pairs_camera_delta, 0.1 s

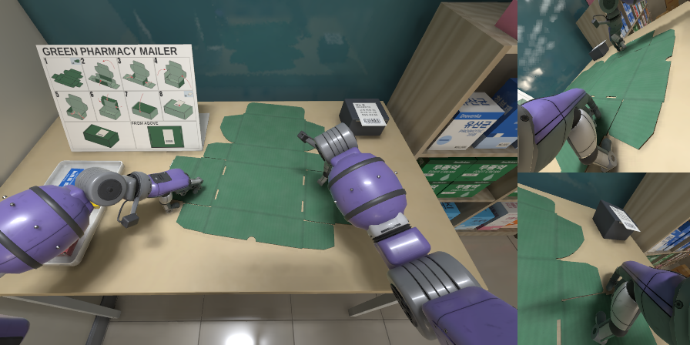R 210 15 677, -9 66 74, 75 -44 49, 27, tips 16 17 107, 17 76 107, 6 43 74, -10 40 66. L -197 75 630, 10 53 84, -75 60 -28, 28, tips 17 -17 106, 16 -77 108, 6 -43 74, -10 -40 66. Base. Head 7 53. Camera 546, 0 -61 -79

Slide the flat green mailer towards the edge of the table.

R: position x=-9 y=+8 z=-1 rotation rx=-0.3 ry=-0.1 rz=+0.0 grip=-1 thumb thumb_x=+0 thumb_y=+0 thumb_z=+0 index index_x=+0 index_y=+0 index_z=+1 middle middle_x=+0 middle_y=+0 middle_z=+0 ring ring_x=+0 ring_y=+0 ring_z=-1 | L: position x=+9 y=+0 z=+9 rotation rx=-0.1 ry=+0.1 rz=+0.0 grip=-1 thumb thumb_x=+0 thumb_y=+0 thumb_z=+0 index index_x=-1 index_y=+0 index_z=+0 middle middle_x=+0 middle_y=+0 middle_z=+0 ring ring_x=+0 ring_y=+0 ring_z=+0 | base forward=+0 left=+0 turn_left=+0.0
